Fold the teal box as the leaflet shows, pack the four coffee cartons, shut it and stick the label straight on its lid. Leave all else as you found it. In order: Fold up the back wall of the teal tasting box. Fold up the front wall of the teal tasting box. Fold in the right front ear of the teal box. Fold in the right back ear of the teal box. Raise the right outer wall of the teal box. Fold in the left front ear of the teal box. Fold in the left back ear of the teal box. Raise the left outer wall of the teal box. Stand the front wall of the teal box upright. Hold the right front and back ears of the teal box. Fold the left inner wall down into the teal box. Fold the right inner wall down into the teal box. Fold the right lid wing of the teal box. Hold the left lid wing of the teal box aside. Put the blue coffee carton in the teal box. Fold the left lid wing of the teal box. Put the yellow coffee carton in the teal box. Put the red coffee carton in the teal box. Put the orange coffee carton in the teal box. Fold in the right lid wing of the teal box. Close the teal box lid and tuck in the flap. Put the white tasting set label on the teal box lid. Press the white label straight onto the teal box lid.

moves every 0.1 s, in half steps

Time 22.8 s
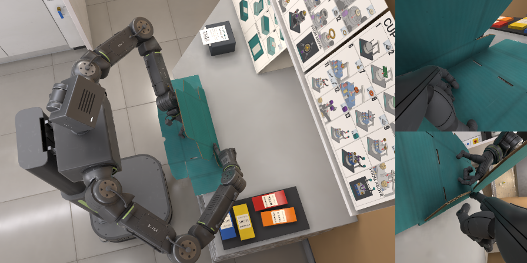C570 R530877361538585536441492581000t532570572i527619582m504530561r492528556l484527561e486827270 L489886385497587451400497501039t513496597i513426596m505463563r492466555l482467550e439826473

R544518502505504546500i501495506
R541524492504506545500i492496505
R538530481501510544500i488498503
R539536468500514543500i488501498
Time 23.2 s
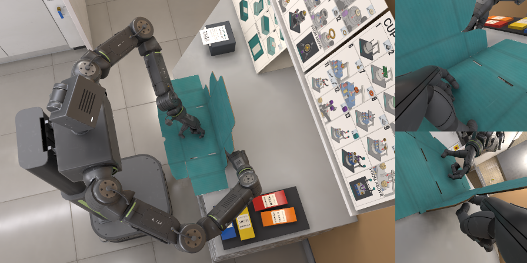C570 R536881360514592538449474582000t533570572i522614589m504530561r492528556l484527561e490830280 L489886385497587451400497501039t513496597i513426596m505464563r492466555l482467550e439826473

R537538460497518542500i494505494
R525526444496526535500i502505495
R512510426492532526500i505505495 L498522501
R498492407488538517500i505503497e469476411 L497500500502500509500
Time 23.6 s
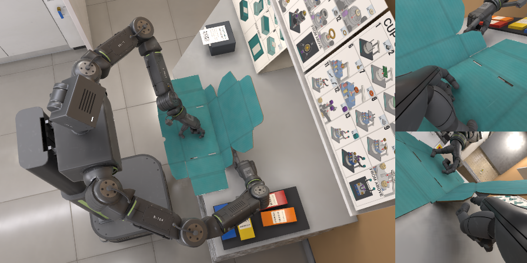C570 R540886351498594535467466588000t533570572i519618585m504530561r492528556l484527561e490832282 L490886385497587451400497501039t513496597i513427596m505464563r492466555l482467550e439826473

R488478397485542514500e459462391 L497476500504502505500
R483472393486544511500 L500466507508510501500
R475466404486542508500 L504464515512520496500i498498500
R457458450489540506500 L505472524515532494500i502507499
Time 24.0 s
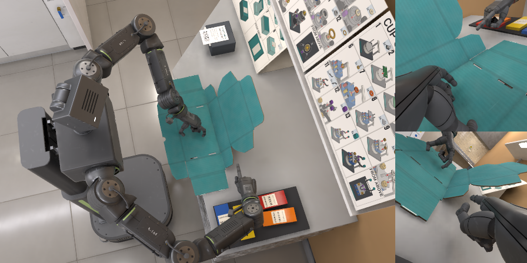C570 R539882335499596528490472596000t533570572i522619584m504530561r492528556l484527561e481825263 L490882386495589454400496505044t513496597i510416598m505463563r492466555l482467550e440821475

R439448505494538505500 L509480528518538491500i503509499
R427440552497536502500 L511488532518540491500
R420438577500536500500 L512490533518542491500
R414444582503536500500 L512492533520542490500i500501500
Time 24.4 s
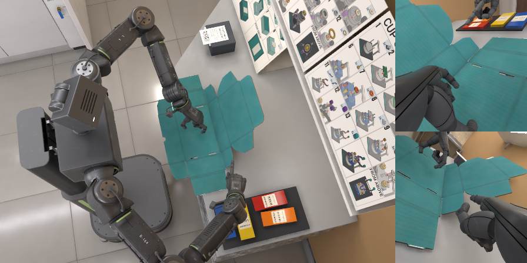C570 R528872337504597522516477596000t533570572i522619584m504530561r492528556l484527561e474817253 L492879392490594467404500530040t513496597i513425597m505464563r492466555l482467550e441811476

R407454577507538500500 L510490530520542490500
R398476561509538498500 L509490528520540490500
R391496549512538496500 L509490528518538491500
R387510542514540495500 L509490528520538490500e518446484
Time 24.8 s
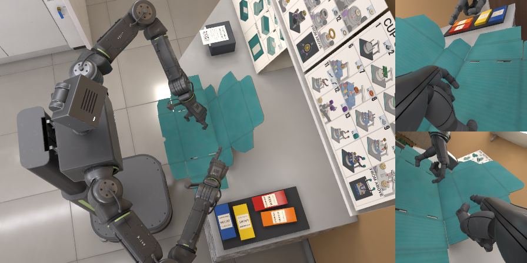C570 R511867348511597524537474589000t533570572i522619584m504530561r492528556l484527561e471815249 L494878397489597481415501552040t513496597i512425597m505463563r492466555l482467550e444800475

R389512538515542494500 L510492530520540490500e512462489
R419506528515534494500 L510492530520542490500e505480494
R458498517 L510490530520542490500e498492501
Re492518503 L509492528520542490500e495506504
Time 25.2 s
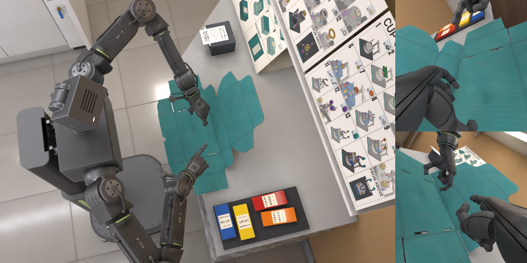C570 R496869353519594528553466577000t533570572i522619584m504530561r492528556l484527561e466824249 L496876403492600495430498571040t513496597i512425598m505464563r492466555l482467550e444795474

L509492528520542490500e497504502
L506496521515532494500
hold
R497500500
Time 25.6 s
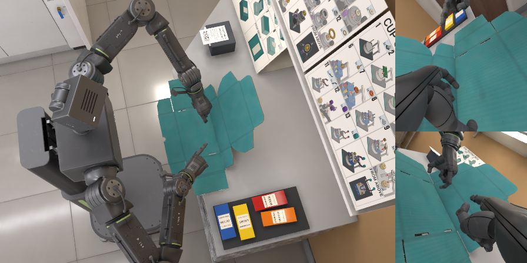C570 R496869354519594528554466577000t533570572i522619584m504530561r492528556l484527561e466825249 L498875407496600505445494583040t513496597i512425598m505464563r492466555l482467550e444796474

hold
hold
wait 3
R496500498 L496500501
hold
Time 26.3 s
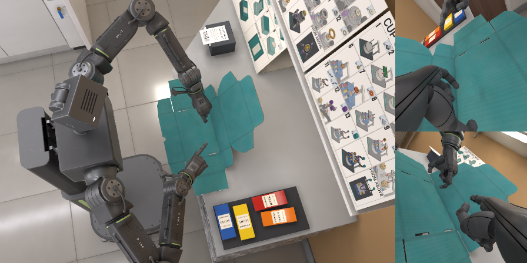C570 R496869353519594528553466577000t533570572i522619584m504530561r492528556l484527561e466826249 L497875407496600505445493584040t513496597i512425598m505464563r492466555l482467550e444795474

hold
hold
hold
B494504500
B482511499
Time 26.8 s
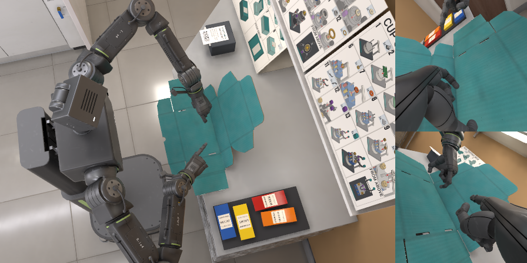C570 R496869353519594529554466577000t533570572i522619584m504530561r492528556l484527561e464825249 L497876408496600506445493584040t513496597i512425598m505463563r492466555l482467550e443796475

B468519498
B460524497
L488496504 B460524498
R497500502 B467520498
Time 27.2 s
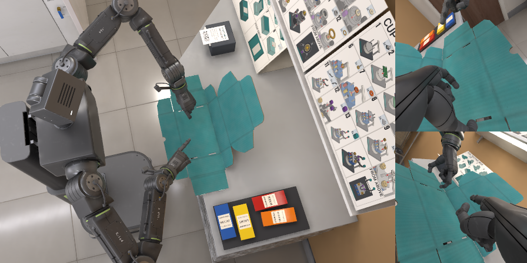C570 R477868358520594528554465577000t533570572i522619584m504530561r492528556l484527561e447825254 L479875413497600505446494584040t513496597i512425598m505464563r492466555l482467550e427795480

B479512499
hold
hold
hold
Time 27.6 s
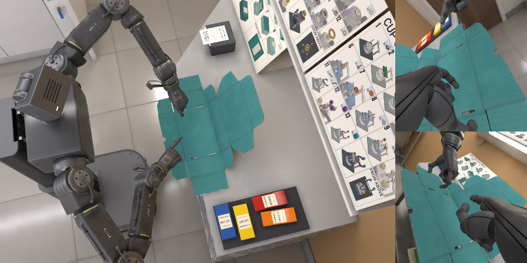C570 R472869360520594528554466577000t533570572i522619584m504530561r492528556l484527561e441826255 L474875414497600505446494584040t513496597i512425598m505464563r492466555l482467550e422796481

hold
hold
hold
hold
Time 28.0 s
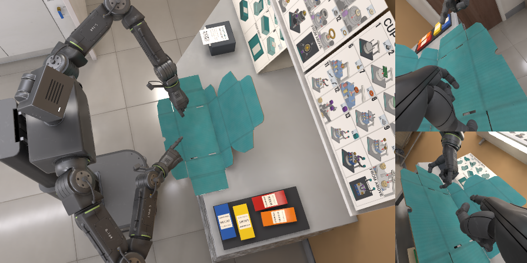C570 R472869360520594528554466577000t533570572i522619584m504530561r492528556l484527561e441825255 L474875414497600505446494584040t513496597i512425598m505463563r492466555l482467550e421796481

hold
Rt501500499i500499500
Rt501497505i499496504m500501500
Rt504480521i495488510m500502500r500501500
